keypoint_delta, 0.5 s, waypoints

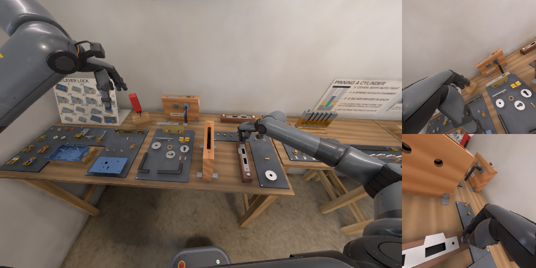R 231 554 512, 0 100 1, -66 -1 75, 0, tips 16 40 124, 24 50 125, 6 51 125, -13 40 65. L -284 224 403, 0 100 0, 7 0 -100, 96, tips 17 13 122, 29 -106 123, 6 -107 125, -18 -107 121. Base. Camera 614, 0 71 71, 100 0 0

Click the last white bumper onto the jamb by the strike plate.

R501504501500499498500500498t502511496i500498499m500499497r500500498 L501501504499500499499501499 B500500500
